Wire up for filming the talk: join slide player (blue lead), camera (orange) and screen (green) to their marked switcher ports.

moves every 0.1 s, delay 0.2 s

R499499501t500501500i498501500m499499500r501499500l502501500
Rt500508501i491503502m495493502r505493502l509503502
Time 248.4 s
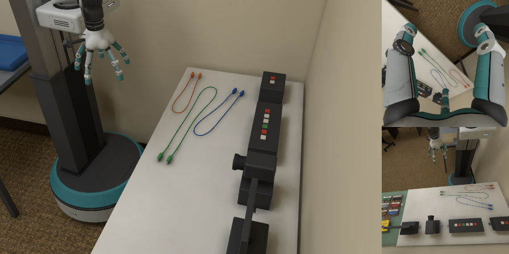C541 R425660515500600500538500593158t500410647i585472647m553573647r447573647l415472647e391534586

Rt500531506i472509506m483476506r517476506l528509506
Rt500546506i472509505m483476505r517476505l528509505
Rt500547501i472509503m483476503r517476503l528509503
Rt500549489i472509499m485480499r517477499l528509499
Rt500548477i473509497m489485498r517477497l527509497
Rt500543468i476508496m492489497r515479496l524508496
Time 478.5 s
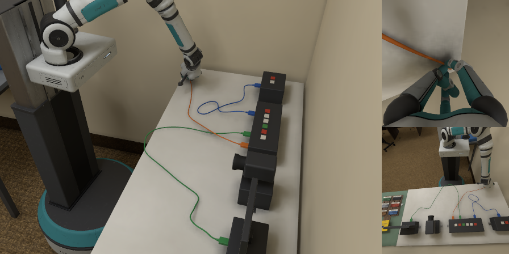C541 R501748635495581558493441581039t500528600i509498647m520528647r488516647l496501645e454610581

hold
hold
Ri507504504l502497500
Ri508505504
hold
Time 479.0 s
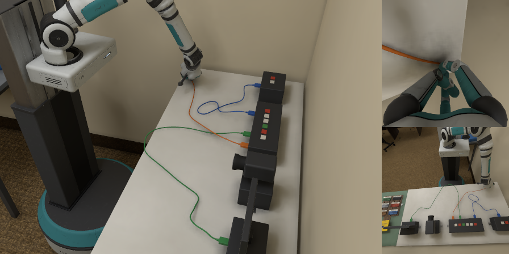C541 R501748635495581558493441581039t500528600i498493641m520528647r488516647l493502646e454610581

Rl503497499
hold
hold
R497490501
R496481502
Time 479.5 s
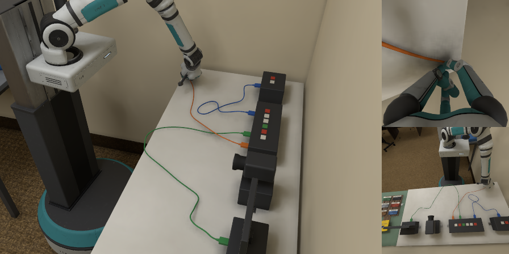C541 R501748635495581558493441581039t500528600i506498645m520528647r488516647l492499647e454610581

R495479503
R495484503
R496491502
R498496500
hold
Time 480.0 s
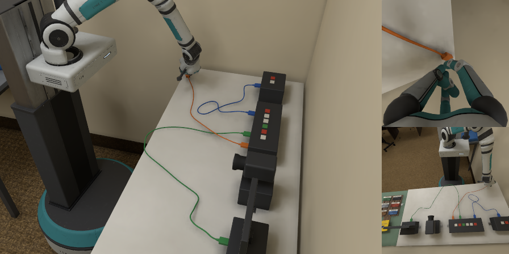C541 R499741637495581558493441581039t500528600i507498646m520528647r488516647l493498647e451604581

hold
Ri511496501r492511500l489496501
hold
Ri511496501r493510500l489496501
Ri510497501l490496500
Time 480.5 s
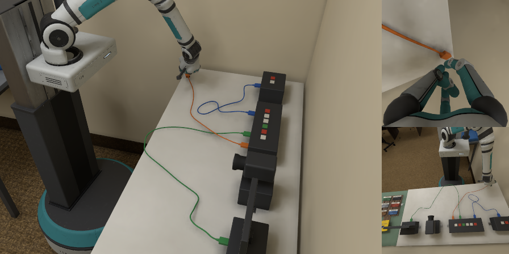C541 R499740637495581558493441581043t500528600i511496646m520528647r485521647l489497647e450603581

hold
hold
hold
hold
hold
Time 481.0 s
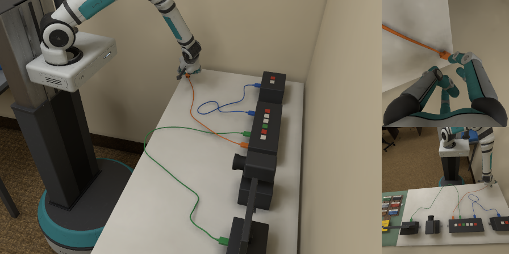C541 R499740637495581558493441581049t500528600i523492647m520528647r480528647l477492647e450603581

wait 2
R498506504500496500500
R498513509500492500500
R497515511500491500500
R497512509500492500500
R498509505
R498506501501499499500
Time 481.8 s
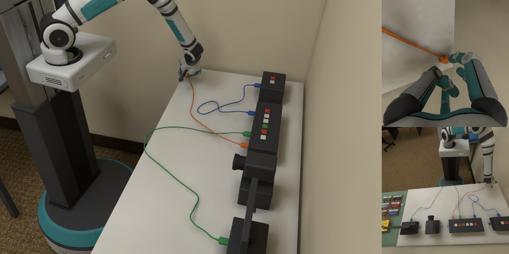C541 R499745640489581558486441580049t500528600i523492647m520528647r480528647l476492647e453609584

hold
R499500499500500500500
Rl501500500
Ri501498500l501499500
Ri490502500l511502500
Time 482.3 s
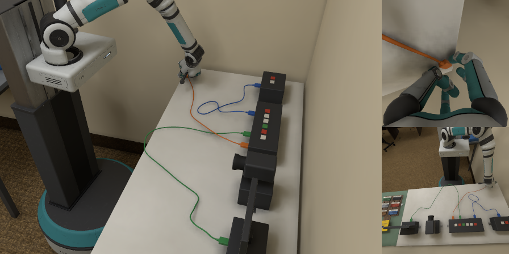C541 R498748641487581557482441579049t500528600i523493647m520528647r480528647l477493647e454612585

Ri488502500l512502500
Ri490501501l508501501
Ri497498501l502498501
Ri497497500l502497500
Ri498496500
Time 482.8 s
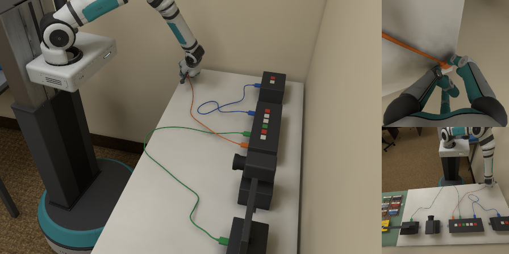C541 R498748641487581557482441579049t500528600i517495648m520528647r480528647l484495648e454612585

Rl502497500
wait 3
R499491499500501500500
R500482496500504500500
R505482486500513499500i497500499l503500499
R509487476500522499500
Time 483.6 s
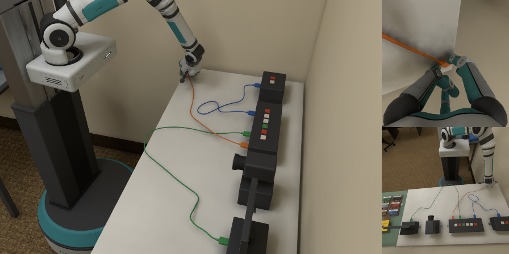C541 R499745641488581557484441579049t500528600i517492650m520528647r480528647l483492650e453611584

R511491470500526500500
R512493469500527500500
R512494469500528500500
R510495469500529500500
R507495469500529500500
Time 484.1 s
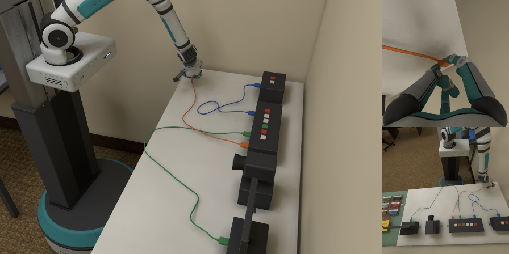C541 R505740627513581557518441579049t500528600i517492650m520528647r480528647l483492650e450600578

R505496468500528500500
R503497468500527500500
R501498469500526499500
R499499469500526499500
R500499469500526500500
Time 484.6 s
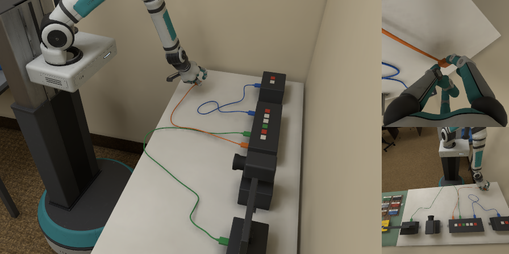C541 R510738610540581543556441559049t500528600i517492650m520528647r480528647l483492650e447594573

R500499469499527500500
R500499469499527500500
R499500471499525501500
R499500473499523502500
R499501477500520502500
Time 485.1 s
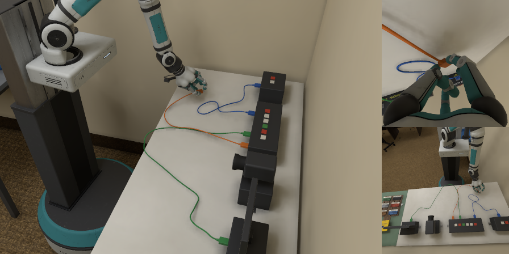C541 R510739592555581519577442526049t500528600i517492650m520528647r480528647l483492650e445591572

R499501481500516502500
R499501483499514503500
R499501484499514503500
R499502485500513502500
R499502485500513502500
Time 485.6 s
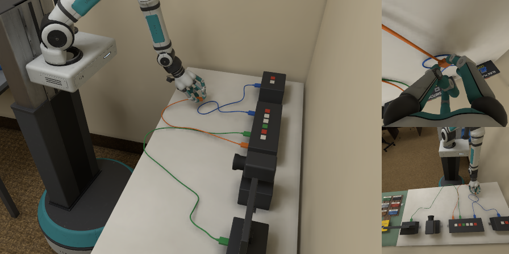C541 R510740581554584500584446500049t500528600i517492650m520528647r480528647l483492650e444590572

R499501485500512503500
R499500488500509502500
R499500492500506501500
hold
hold
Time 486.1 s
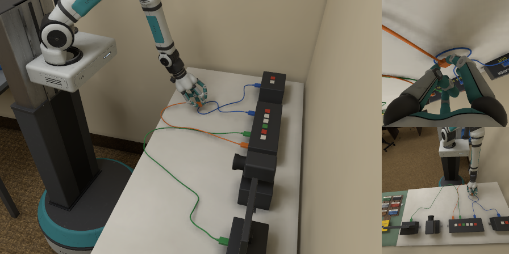C541 R510741573549586489584450482049t500528600i517492650m520528647r480528647l483492650e445591571

hold
R499500500
R499504499501500501500
R500507499501501502500
R500509499501501502500
R499508500501501502500
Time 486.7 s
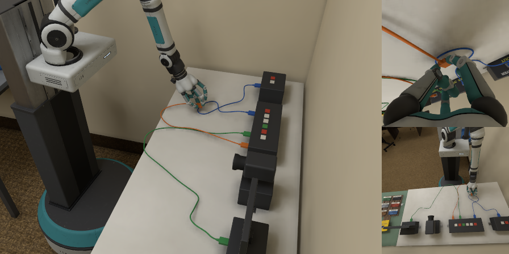C541 R510743573548587489585451481049t500528600i517492650m520528647r480528647l483492650e446592571

R499504500
hold
hold
hold
Ri513500500l487500500
Ri513502500l487502500
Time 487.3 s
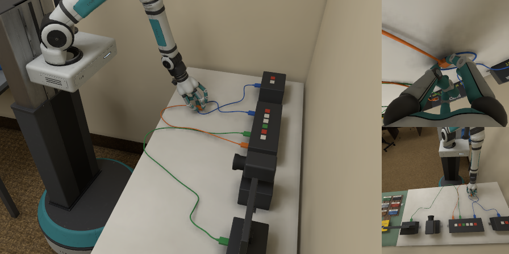C541 R510746573546588489586453479049t500528600i517492650m520528647r480528647l483492650e448594572

Ri513501499l487501499
Ri500500497l501500497
Ri494499498l506499498
Rl507499499
Ri495500499l504500499
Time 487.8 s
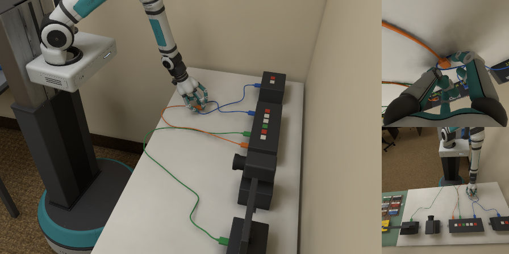C541 R510746573546588489586453479049t500528600i529494648m520528647r480528647l471494648e447594571

hold
hold
R494500501499503495500
R489502504497507490500
R488503505496508488500
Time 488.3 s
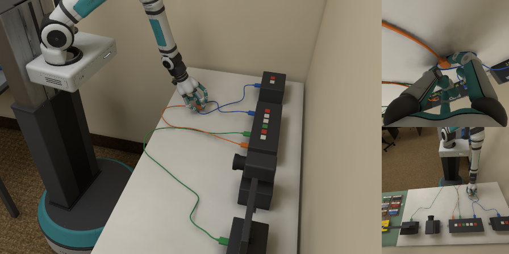C541 R510746573546588489586453479049t500528600i522493647m520528647r480528647l478493646e447594571

R491503504496507489500
R494503502497504493500
R497502501499502496500
R498501500
R498500499500500500500
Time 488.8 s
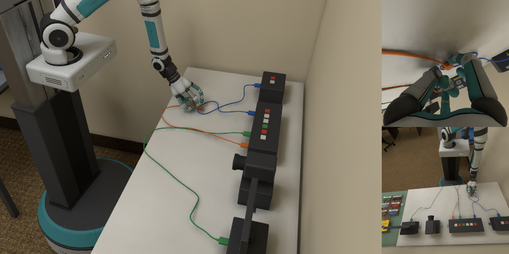C541 R506747575558578478574438473049t500528600i521493647m520528647r480528647l478493646e448599580

hold
hold
Ri494502500l506502500
hold
hold
hold
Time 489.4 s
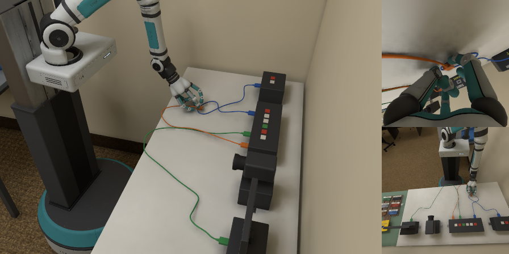C541 R506748575559578478573437473049t500528600i519494647m520528647r480528647l481494647e448599581

hold
hold
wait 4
R499500499
hold
R499500500
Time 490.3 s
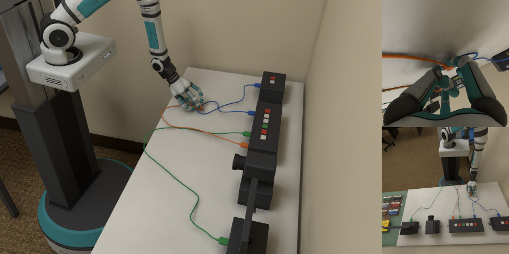C541 R506748575559578478573437473049t500528600i515495647m520528647r480528647l484495646e448599581

hold
hold
Ri490503499l510503499
hold
hold
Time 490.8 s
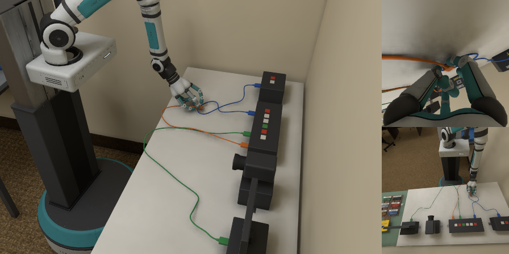C541 R506748575559578478573437473049t500528600i515495647m520528647r480528647l485495646e449600581

Ri495502498l506502498
Ri492502496l509502497
Ri489502494l512502495
Ri485502491l514502492
Ri482502489l515501490
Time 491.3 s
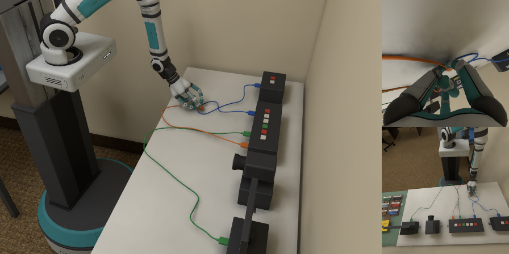C541 R506748575559578478573437473049t500528600i510498647m520528647r480528647l491498647e448600581

Ri479501486l515500490
Ri477501485l514499490
hold
hold
R499493499
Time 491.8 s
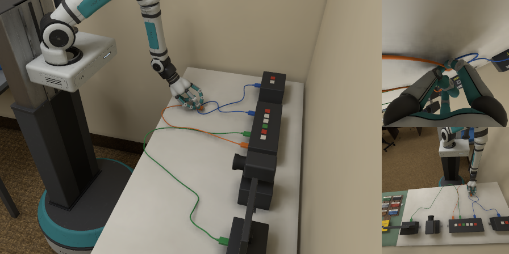C541 R506748575559578478573437473049t500528600i508498647m520528647r480528647l491498647e449600581

R499487499
R499484496
R499484493
R499487492
R499491494
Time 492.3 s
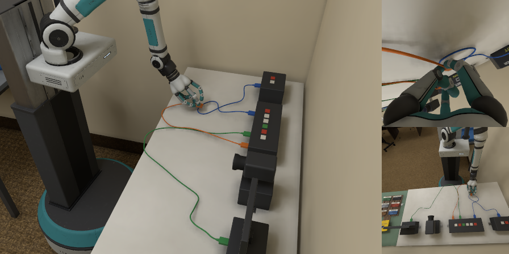C541 R506743574559578478573437473049t500528600i507497646m520528647r480528647l490497646e446596580

R499496497
R499498499
hold
hold
R499491494
R500484487
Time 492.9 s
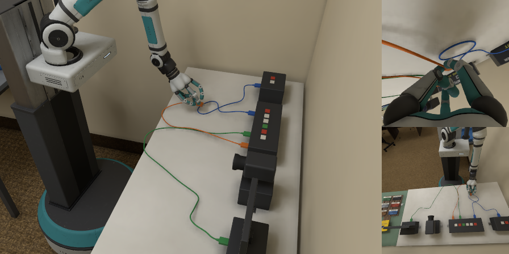C541 R506740572559578478573437473049t500528600i507497646m520528647r480528647l490497646e445593577

R502486470500499500500
R504491454
R505494445499499499500
R505495444499499499500
R504496444499499500500
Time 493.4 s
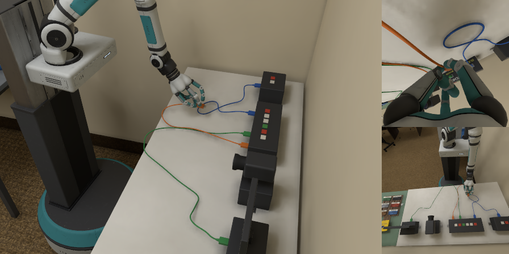C541 R507735560559578479573437474049t500528600i507497646m520528647r480528647l490497646e443588568

R504497443499499499500
R504497443499499499500
R504498443499499499500
R505498443499499499500
R504499443500499500500
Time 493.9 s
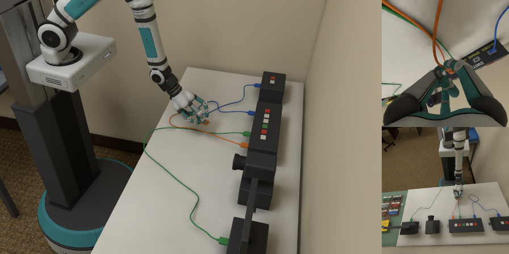C541 R510734529560577479573436476049t500528600i507497646m520528647r480528647l490497646e444588546

R505500443499498500500
R505501443
R504502443499499499500
R504503443
R504506444499499499500
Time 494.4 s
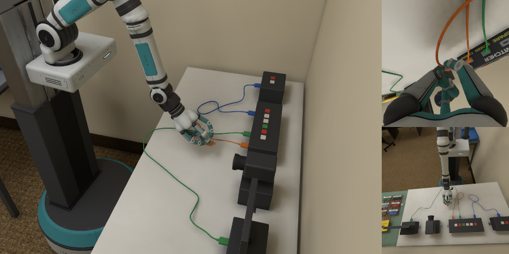C541 R513734498561576480574436479049t500528600i507497646m520528647r480528647l490497646e441592526

R506507446
R509508452500499500500
R513508460500499500500
R517506473
R520504484
